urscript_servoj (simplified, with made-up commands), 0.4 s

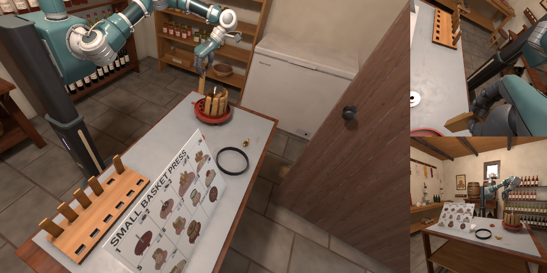R joints 116 5 102 85 33 104 -54, 319 -483 1114, 0 3 -100, -85 53 2, 6, tips 16 34 124, 23 55 125, 7 54 126, -10 42 56, -22 41 51. Torso joints 715. Base. Camera -419 -841 1549, 64 27 -72, 46 -88 8
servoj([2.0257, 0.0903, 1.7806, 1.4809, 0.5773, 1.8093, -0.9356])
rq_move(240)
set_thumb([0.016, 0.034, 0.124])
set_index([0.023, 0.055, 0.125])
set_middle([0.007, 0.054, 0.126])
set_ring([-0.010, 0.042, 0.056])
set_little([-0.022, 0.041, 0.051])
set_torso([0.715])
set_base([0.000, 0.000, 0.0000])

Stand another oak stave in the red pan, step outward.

servoj([2.0938, 0.1188, 1.8897, 1.3743, 0.5181, 1.8173, -0.8231])
rq_move(255)
set_thumb([0.017, 0.048, 0.120])
set_index([0.023, 0.049, 0.123])
set_middle([0.006, 0.046, 0.122])
set_ring([-0.011, 0.042, 0.056])
set_little([-0.021, 0.041, 0.052])
set_base([0.000, 0.000, -0.0002])
